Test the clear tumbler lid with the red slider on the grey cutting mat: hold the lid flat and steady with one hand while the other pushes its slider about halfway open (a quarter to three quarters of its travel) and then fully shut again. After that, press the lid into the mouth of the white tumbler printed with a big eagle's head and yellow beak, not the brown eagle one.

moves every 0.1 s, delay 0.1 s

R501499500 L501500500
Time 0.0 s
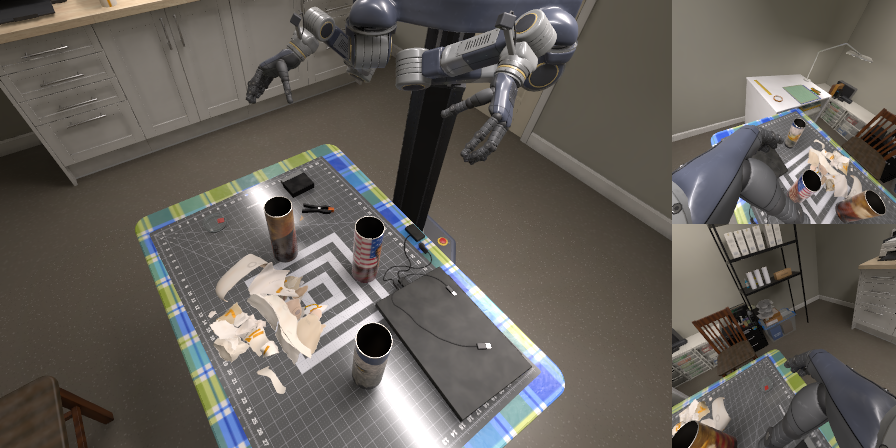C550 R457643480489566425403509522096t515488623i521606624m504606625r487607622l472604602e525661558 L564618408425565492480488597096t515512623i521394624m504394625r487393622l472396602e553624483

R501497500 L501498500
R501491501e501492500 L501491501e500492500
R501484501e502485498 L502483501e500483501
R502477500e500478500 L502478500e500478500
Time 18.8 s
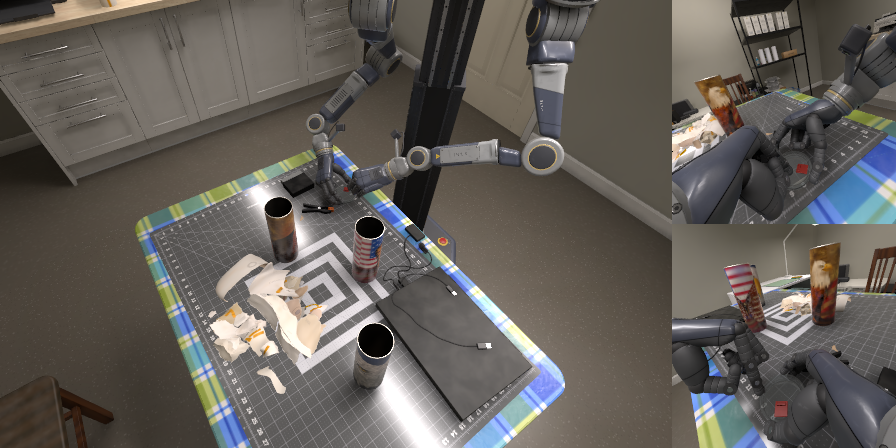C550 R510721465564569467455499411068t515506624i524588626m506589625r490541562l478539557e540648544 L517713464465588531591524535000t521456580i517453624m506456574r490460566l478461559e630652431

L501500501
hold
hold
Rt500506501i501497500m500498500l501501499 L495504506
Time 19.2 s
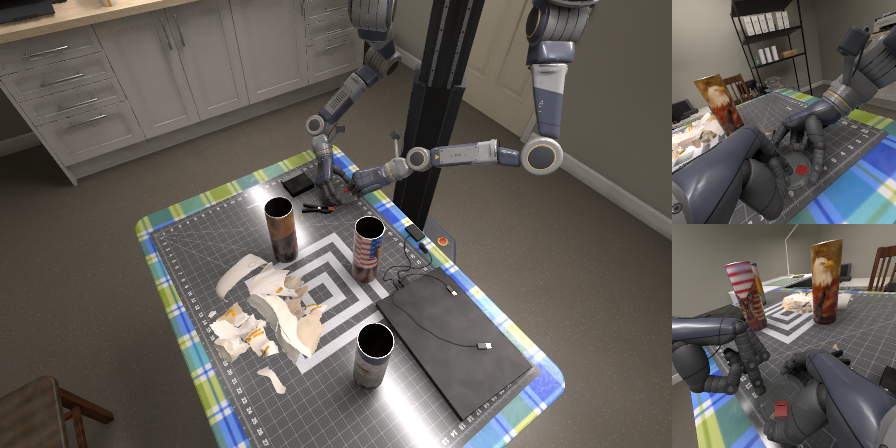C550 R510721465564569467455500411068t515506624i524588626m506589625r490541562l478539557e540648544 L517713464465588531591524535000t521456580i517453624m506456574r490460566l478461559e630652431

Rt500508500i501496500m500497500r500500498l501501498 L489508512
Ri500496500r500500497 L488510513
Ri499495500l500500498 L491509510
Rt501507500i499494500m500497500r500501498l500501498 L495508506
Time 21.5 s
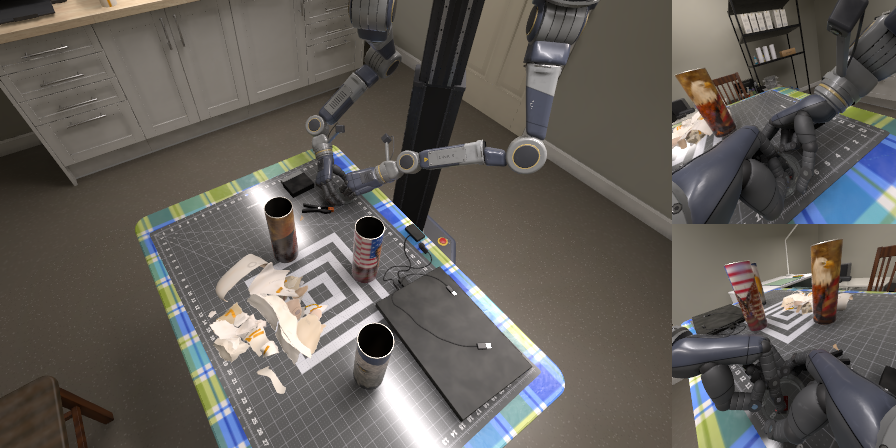C550 R510721465564569467455500411065t515507624i524588625m506587625r490543557l478541552e540648544 L512719468465588532591523535000t521456580i517454624m506456574r490460566l478461559e624656437

Li499494502
hold
L501502501i499494502
L501503502
L501502503
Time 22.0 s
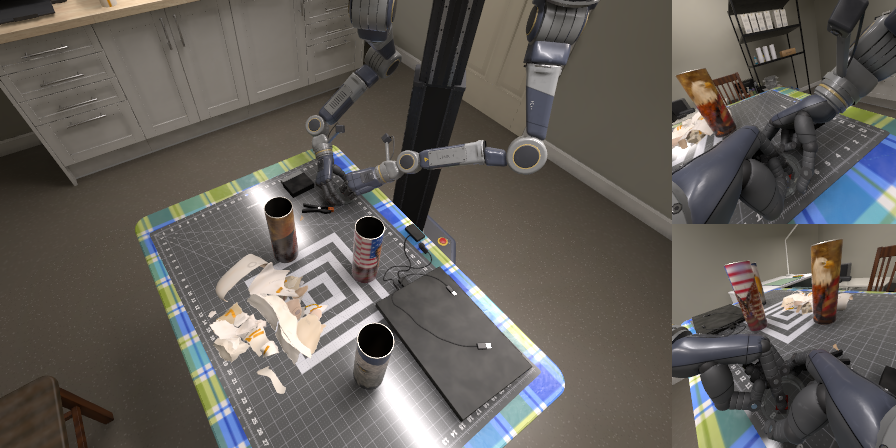C550 R510721465564569467455500411065t515507624i524588625m506587625r490543557l478541552e540648544 L512719468465588532591524535000t521456580i517450625m506456574r490460566l478461559e624656438

Rt503508500i498494500m500498499 L502502504
L502503505i500499500
L502503505
L502502504
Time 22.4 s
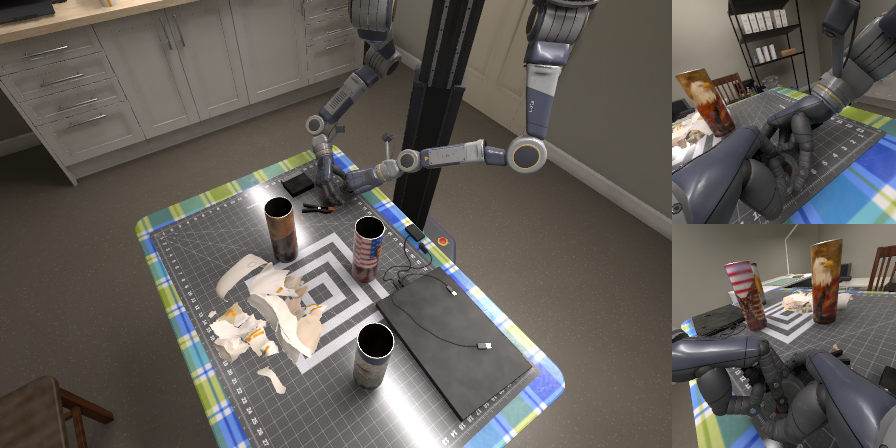C550 R510721465564569467455500411066t515507624i523588625m506587625r490543557l478541552e540648544 L512719470465588532591524535000t521456580i517449625m506456574r490460566l478461559e625657439

L501502503
Li500501500
hold
Li500502499
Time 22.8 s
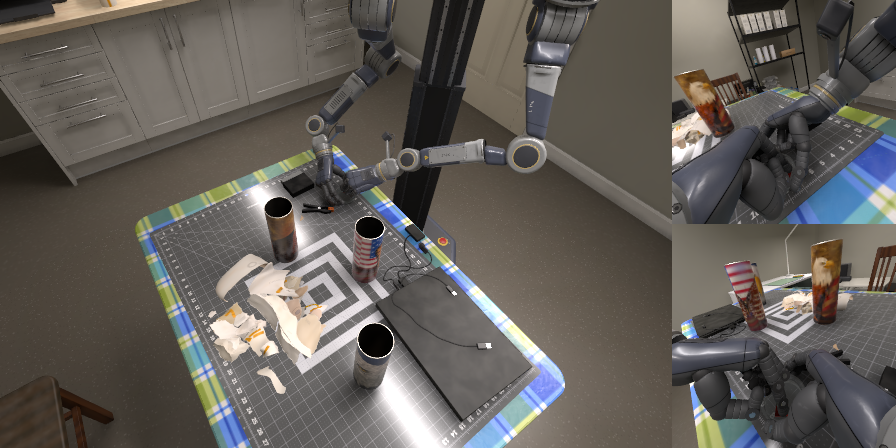C550 R510721465564569467455500411066t515507624i523588625m506587625r490543557l478541552e540648544 L512719470465588531591524535000t521456580i517448626m506456574r490460566l478461559e625657439

hold
Rt501507500i500495500 L502501501
Rt501506500i500496500m501499500r499499500 L505495498
R501499501t501505500r500499501l500500501 L508487494501500500500i500504499
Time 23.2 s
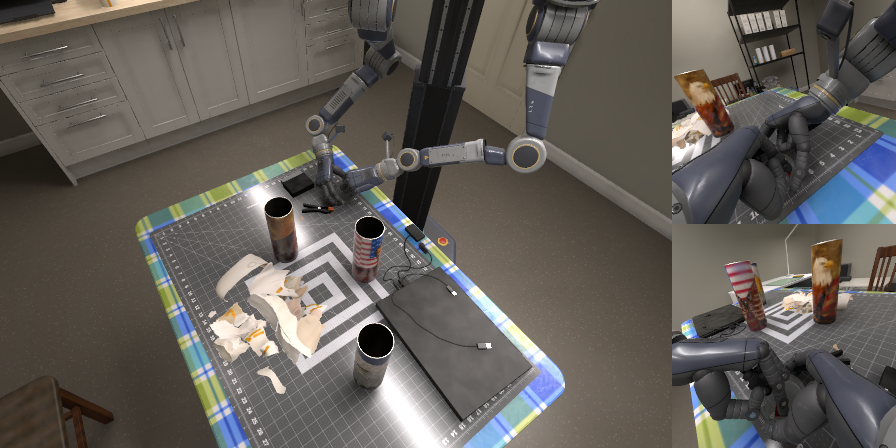C550 R510721465564569467455500411066t515507624i523588625m506587625r490543557l478541552e540648544 L513719470465588531591523535000t521456580i517449625m506456574r490460566l478461559e625657438

Rm501500500r500499502 L513480489502499501500i500504499
R501499501t500504500i500496500l501499502 L517479486504498501500i501504499
R501492501r500500502l501499502 L520482484508495502500i500501500
R501483500 L520487483512493504500
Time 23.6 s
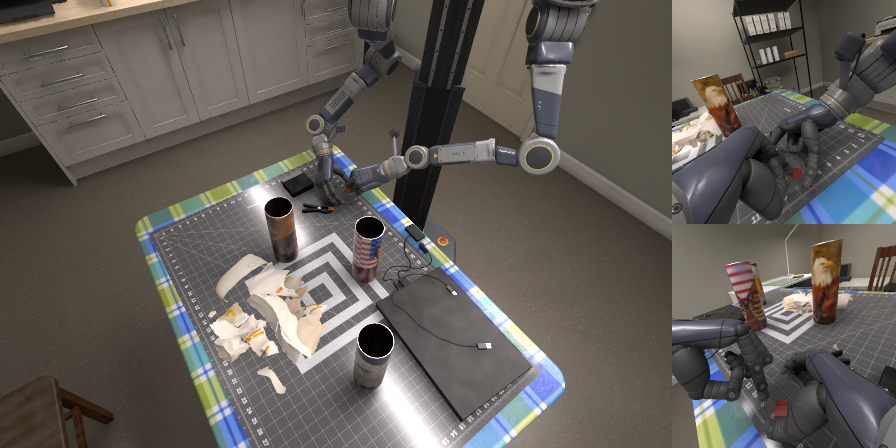C550 R510720465564569467455500411066t516507624i524588625m506587625r490542559l479540554e541647544 L518711465463586534589523539000t521456580i518454624m506456574r490460566l478461559e634653433

R501473500i499497500l500500501 L519491485513493505500i500499501
R501464499500501500500t501504500r500499501l500500501 L517494486513492505500
R500455498 L517494486513492505500
R500449496500501500500e504482516 L518494486513493504500
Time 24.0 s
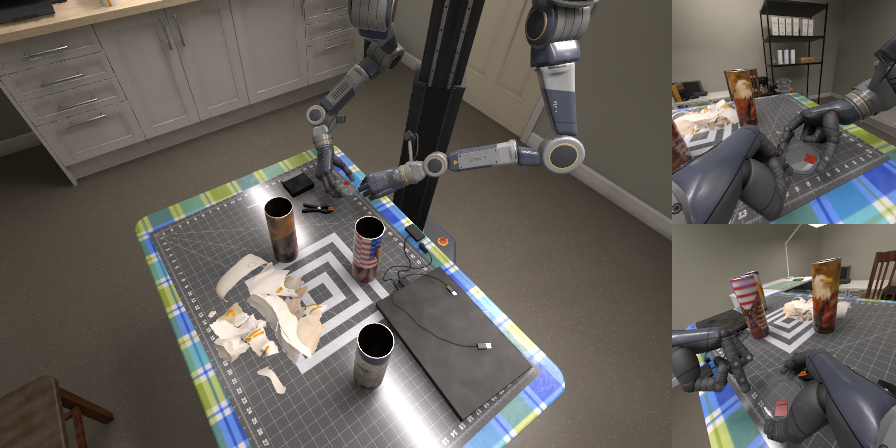C550 R510710465564570467454500411066t515507624i524589625m507587625r490542560l478540555e543644548 L525707459454577544583521552000t521456580i518453624m506456574r490460566l478461559e644652435

R501447493500501501500t500503500r500500501e502483514 L518493485512493503500
R501448490e501487510 L517491486510494503500
R501449487500501500500e497493506 L514491488508496503500
R501450483500501500500 L511493491505497502500
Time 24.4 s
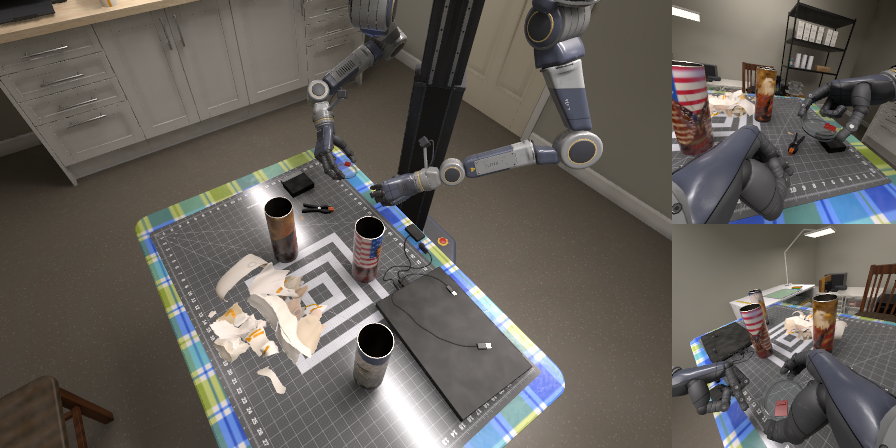C550 R510684461562570466453500412067t515507624i524588625m507587625r490541562l478540555e543636554 L533702452443564552575515564000t521456580i518454624m506456574r490460566l478461559e655649436

R501452476500502501500 L506496496
R501456470501502501500 L502498499501500500500
R501463463501502501500
R501471457500502501500
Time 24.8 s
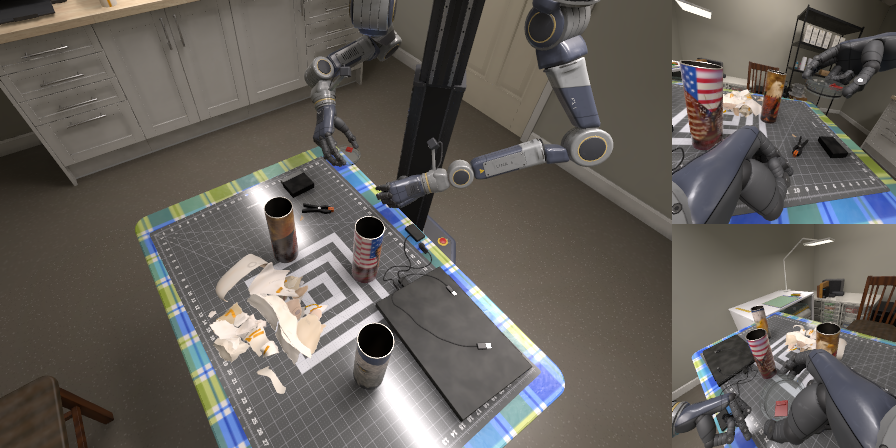C550 R510664449560572466451500413067t515507624i524588625m507587625r490541562l478540555e535643550 L535701450442562553574513566000t521456580i518454624m506456574r490460566l478461559e657648436

R502482452500503500500
R502490449501503501500
R503495447501503501500
R503498447501503501500
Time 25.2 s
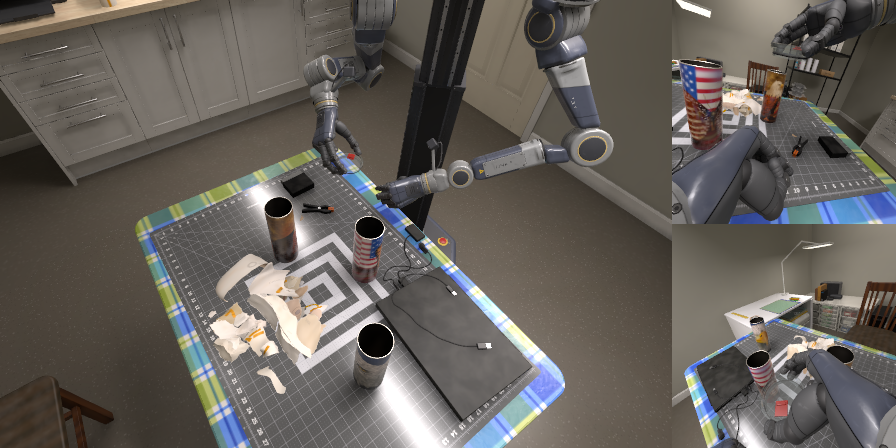C550 R511658431559573465448500414067t515507624i524588625m507587625r490541562l478540555e525657533 L535701450442562553574513566000t521456580i518454624m506456574r490460566l478461559e657648436

R503499447501503502500
R502498447
R502498448500502502500
R502499448500503502500
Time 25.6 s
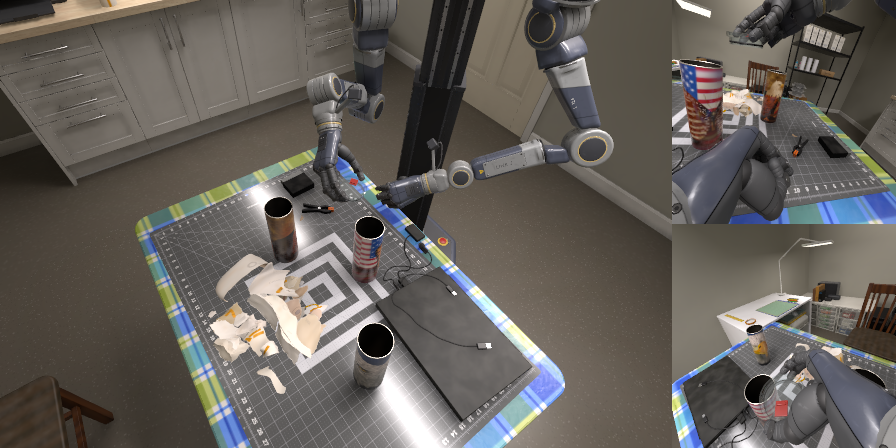C550 R512657404556574464445501416067t515507624i524588625m507587625r490541562l478540555e529666496 L535701450442562553574513566000t521456580i518454624m506456574r490460566l478461559e657648436

R502498448500503502500
R502498448500503502500
R502499447500503502500
R502499447500503502500e512483455
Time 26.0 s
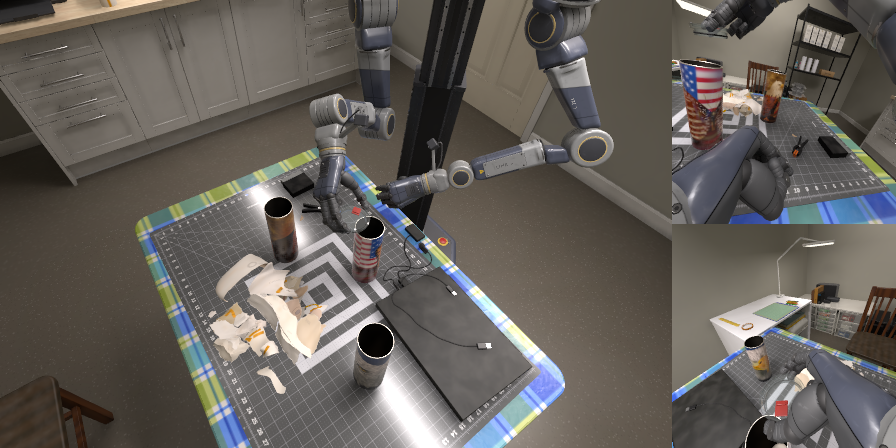C550 R512657383554576463442501418067t515507624i524588625m507587625r490541562l478540555e533663479 L535701450442562553574513566000t521456580i518454624m506456574r490460566l478461559e657648436

R501499448501503502500
R502499448501503502500
R501500448500503502500
R502501448500504502500
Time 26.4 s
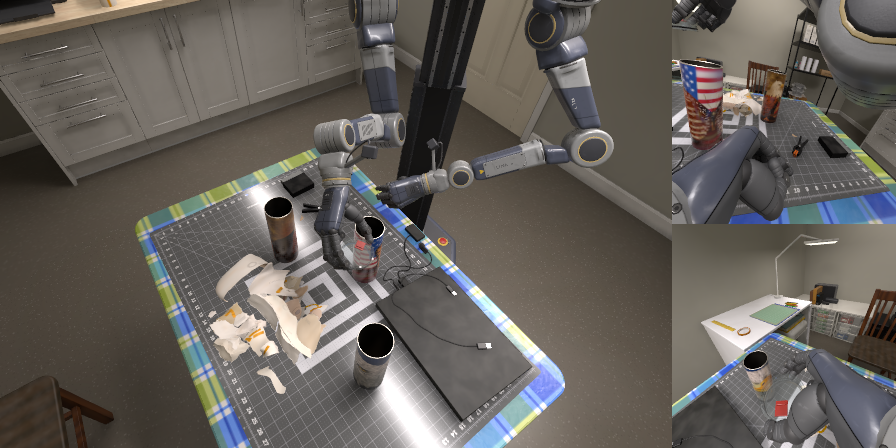C550 R514657356550578463439501421067t515507624i524588625m507587625r490541562l478540555e537652456 L535701450442562553574513566000t521456580i518454624m506456574r490460566l478461559e657648436

R504504448500504502500
R506506450500503502500
R507509457500503502500
R508511466500504502500
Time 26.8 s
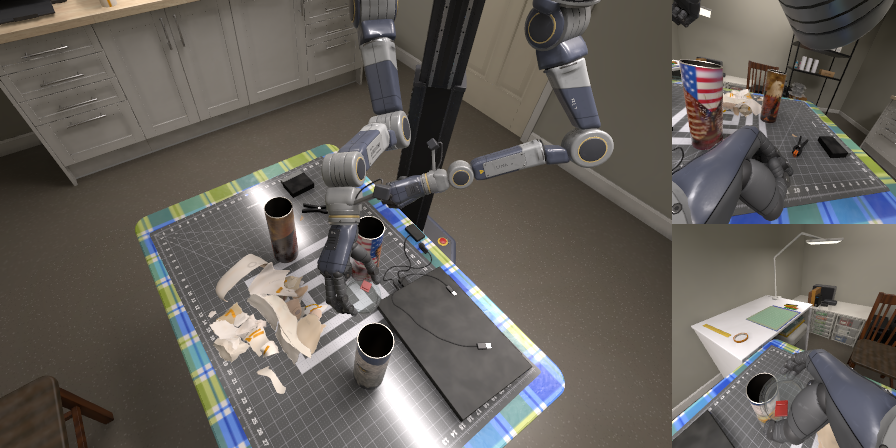C550 R516659336547579462437501423067t515507624i524588625m507587625r490541562l478540555e536644445 L535701450442562553574513566000t521456580i518454624m506456574r490460566l478461559e657648436

R508512477
R507511487499502501500
R503507495
R501502499
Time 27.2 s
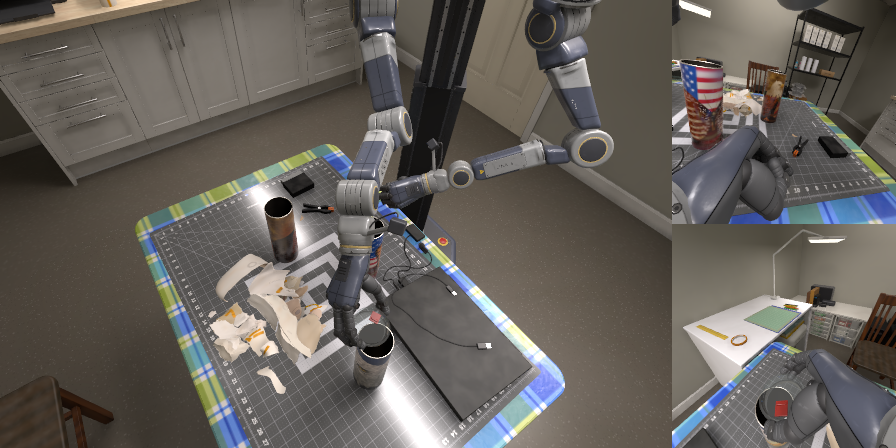C550 R519664324544581461434500425067t515507624i524588625m507587625r490541562l478540555e535638439 L535701450442562553574513566000t521456580i518454624m506456574r490460566l478461559e657648436

hold
hold
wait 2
R499499502 L499500501
R498500502
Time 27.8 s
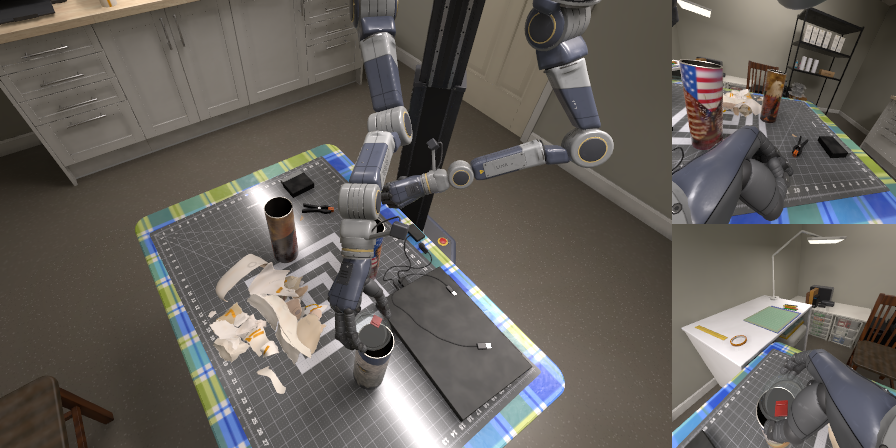C550 R519664324544580460434499425067t515507624i524588625m507587625r490541562l478540555e535637439 L535701450442562553574513566000t521456580i518454624m506456574r490460566l478461559e657648436

L499500501
hold
L500500501
hold
R501500501t500507500i500495500m500498500r500500499
R503501501t500508500r500501498l500500499
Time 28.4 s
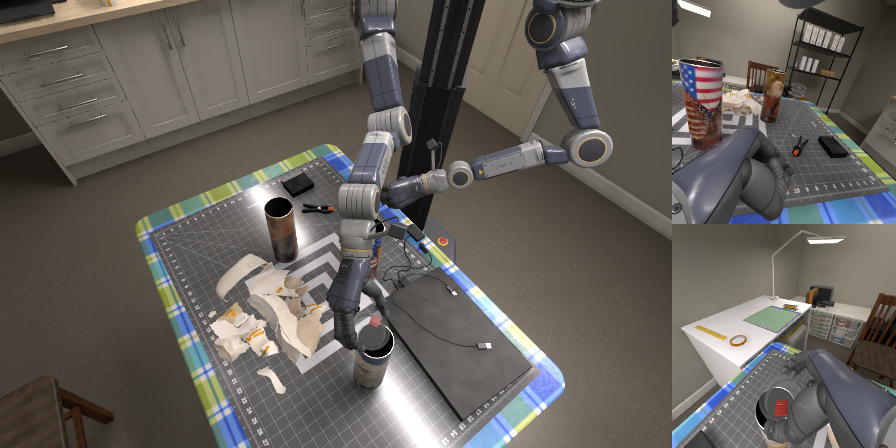C550 R519665324544580460434499425067t515507624i524588625m507587625r490541562l478540555e535638439 L535701450442562553574513566000t521456580i518454624m506456574r490460566l478461559e657648436

R504503501499501499500t500509500i500494500m500497500r500501497l500501498
R504504501499501498500
R503504501499500498500t501508500r499501498l500501498
R502504501
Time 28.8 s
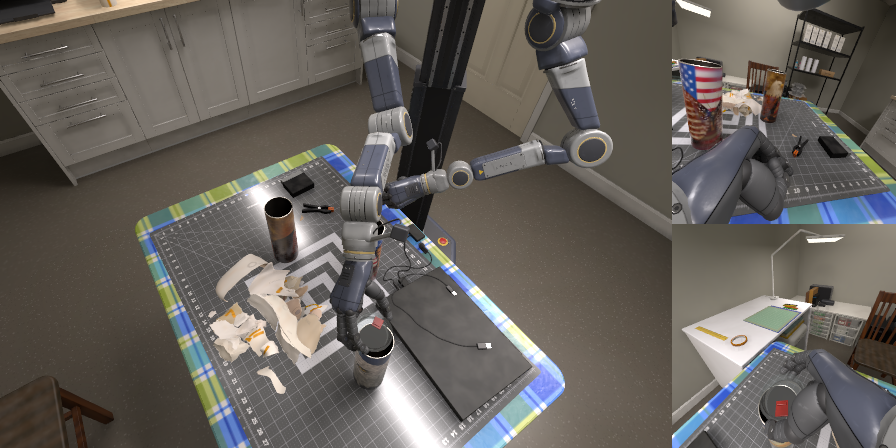C550 R521666323545579459433500426065t514507624i525588625m506587625r490542559l478541553e536638440 L535701450442562553574513566000t521456580i518454624m506456574r490460566l478461559e657648436

R501505501
R501504500
R501503500
R501502500
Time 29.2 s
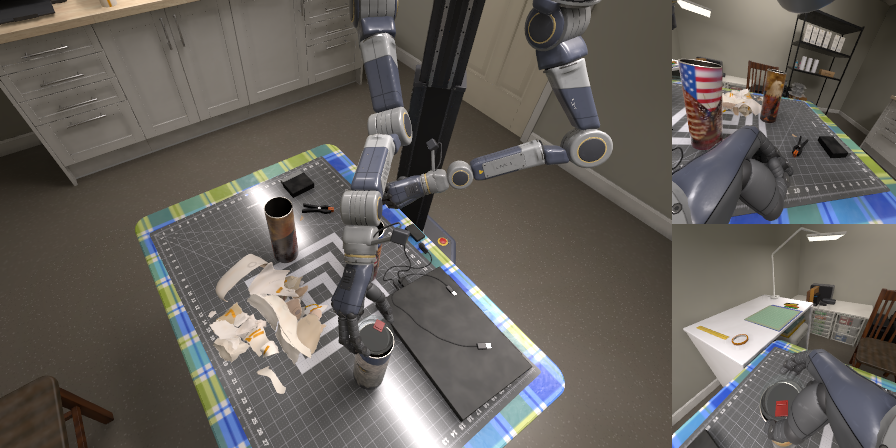C550 R521668323546579459433500426065t514507624i525588625m506587625r490543558l478541553e535638440 L535701450442562553574513566000t521456580i518454624m506456574r490460566l478461559e657648436

R502501499
R503500498499500499500
R503500499498500498500t502508500i499494500r500500499
R502501500497500497500
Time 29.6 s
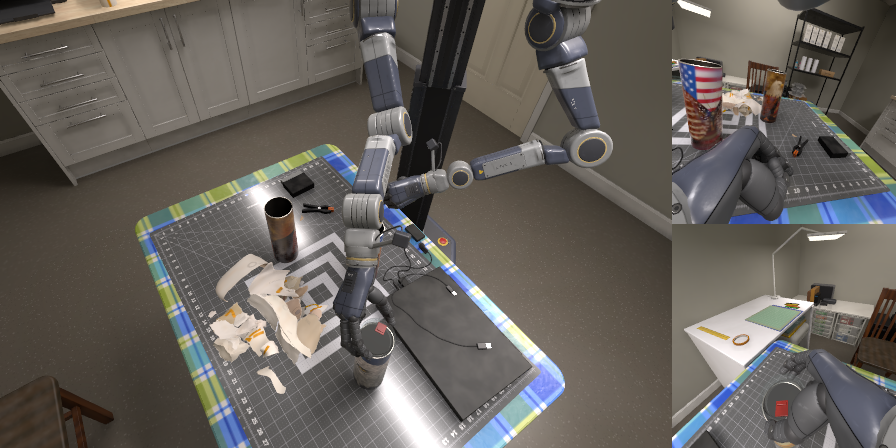C550 R522669322546578458433500426065t515507624i525588625m506587625r490543558l478541553e535638439 L535701450442562553574513566000t521456580i518454624m506456574r490460566l478461559e657648436

R501502501496500495500
R499503503495500494500
R498503504495500495500
R497503504495500495500
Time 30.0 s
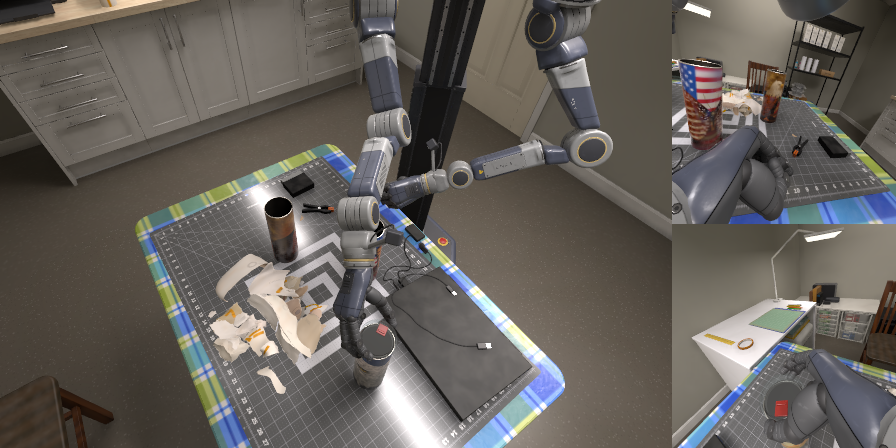C550 R523670322552572453433500426065t515507624i524588625m506586625r490542557l478541552e535640441 L535701450442562553574513566000t521456580i518454624m506456574r490460566l478461559e657648436

R497502503496500496500
R498502503498500498500
R499502502
R499502502
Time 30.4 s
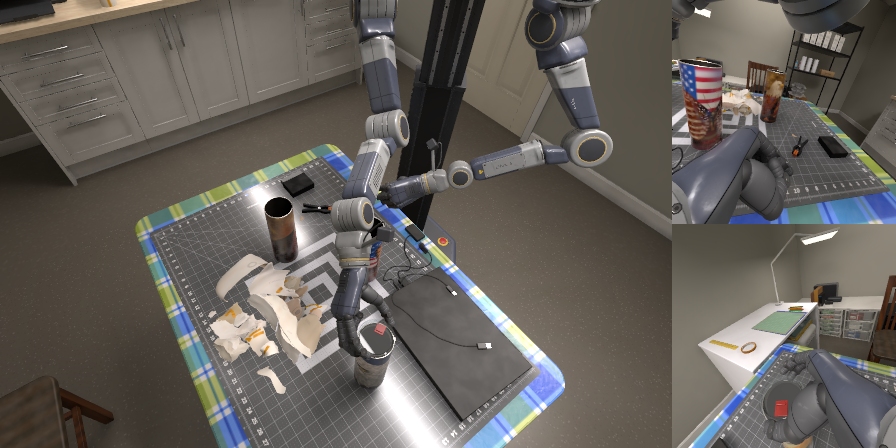C550 R522671323555567450433499426065t516507624i524588625m507586625r490542557l478541552e534642443 L535701450442562553574513566000t521456580i518454624m506456574r490460566l478461559e657648436

R500502502500500499500
hold
R500501501
hold
Rt500505500i499496500m500499500
Rt500501500i500499500m500499500
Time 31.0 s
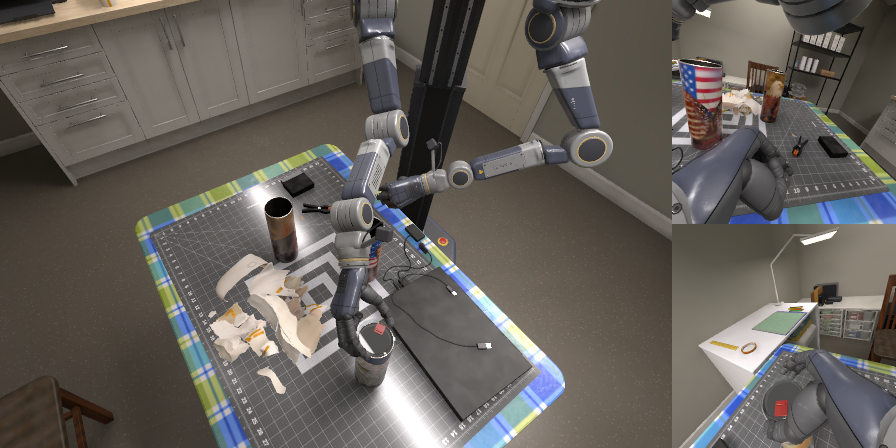C550 R522671323555567450433499426065t516507624i524588625m507586625r490542557l478541552e534643443 L535701450442562553574513566000t521456580i518454624m506456574r490460566l478461559e657648436

Rt500499500i500501500m500501500
Rt500498500i500503500m500503500
Rt500497500i500504500m500504500
Rt500494500i500506500m500506500r500499501l500500501
Rt500492500i500506500m499507500r500500503l501498503
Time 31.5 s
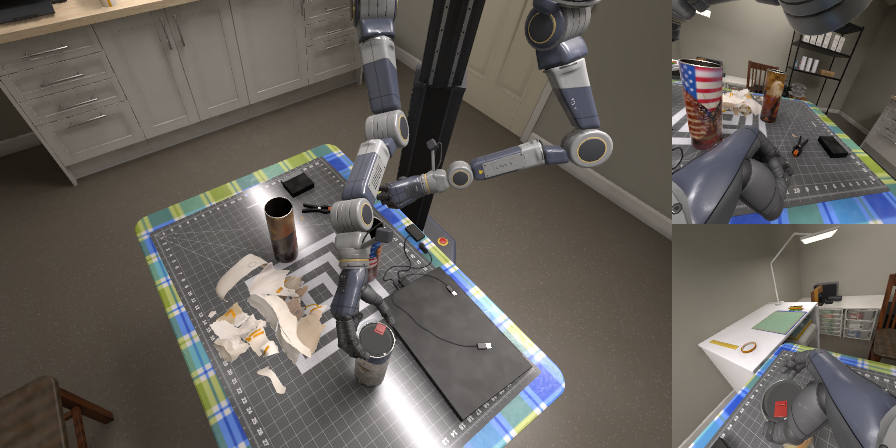C550 R522672323555567450433500426072t515503624i524591625m507590625r490542557l478541552e534643443 L535701450442562553574513566000t521456580i518454624m506456574r490460566l478461559e657648436

Ri499504500r500500504l500499503
Rt500497500r500499504
Rt500501500r500500503l501498503
R500497501r500500502l501499503
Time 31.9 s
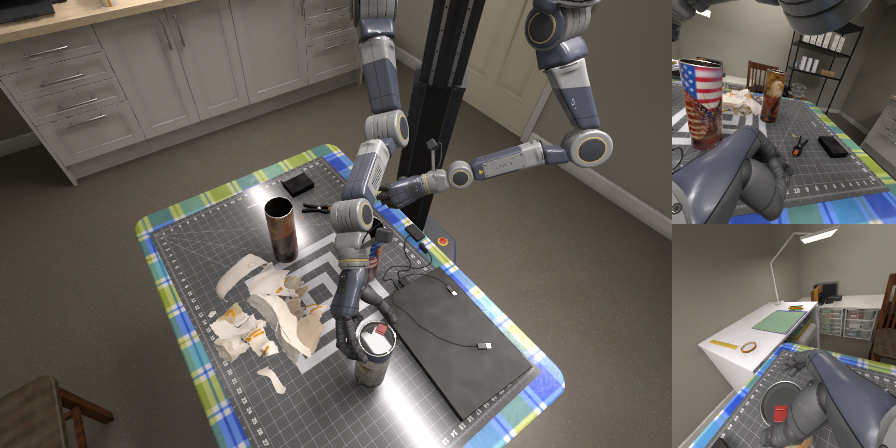C550 R522672323555567450433500426085t515496624i524596625m506596625r490542561l478540555e534643443 L535701450442562553574513566000t521456580i518454624m506456574r490460566l478461559e657648436

R500493501500500501500r500500502l501499503
R500488501499498502500r500500502
R499485501498495505500
R498486501497492508500r500499501l500500501
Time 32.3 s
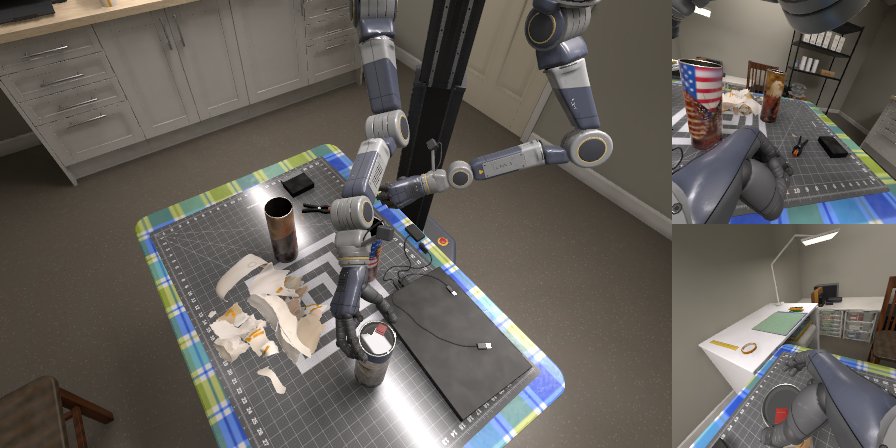C550 R522668323555568451435498424083t516498624i524596625m506596625r490541564l479539559e534642443 L535701450442562553574513566000t521456580i518454624m506456574r490460566l478461559e657648436

R498489501496491510500r500499501
R498493501496490510500
R499495501496489510500
R499494500496490510500
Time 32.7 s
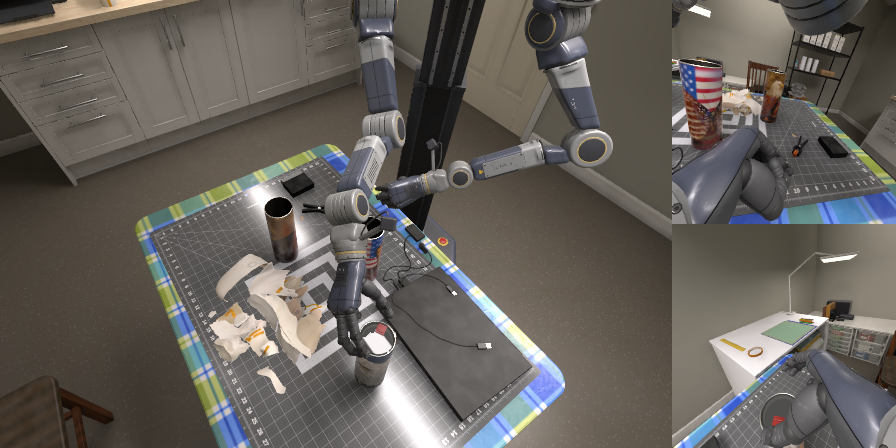C550 R521665323551573455447485416083t516498624i524596625m506596625r490541565l478539560e531642442 L535701450442562553574513566000t521456580i518454624m506456574r490460566l478461559e657648436

R499495500497492508500
R499496501498495505500
R500497502499497503500
hold
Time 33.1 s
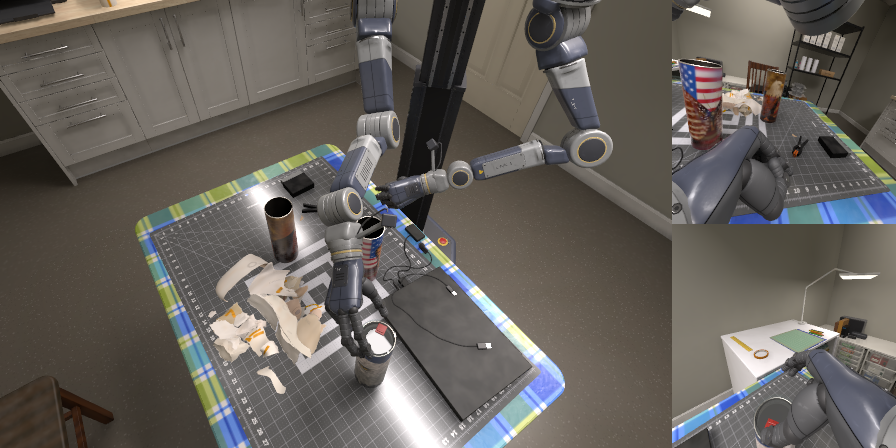C550 R520663322548577457459476412083t516498624i524596625m506596625r490541566l478539560e529642442 L535701450442562553574513566000t521456580i518454624m506456574r490460566l478461559e657648436

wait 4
R501499501
hold
R501499501
hold
hold
Rt502501501i500501500
Rt526516501i501511497m500507501r500500502
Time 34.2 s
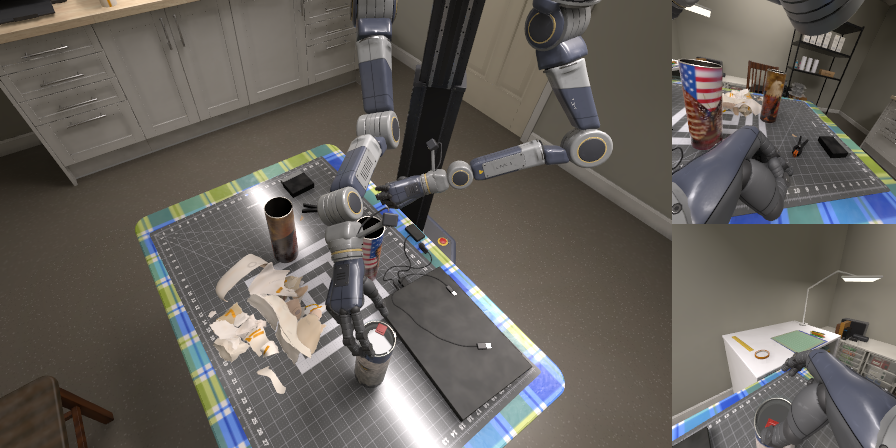C550 R520663323547577457459476412083t516498624i524596625m506596625r490541566l478539560e529642442 L535701450442562553574513566000t521456580i518454624m506456574r490460566l478461559e657648436

Rt551543491i502526490m500520499r499502525l501498509
Rt555569472i502536481m499544487r495537553l494516537
Rt526581455i502532480m498542483r491589539l485556541
Rt490569458i501519485m498530483r494597509l480579519
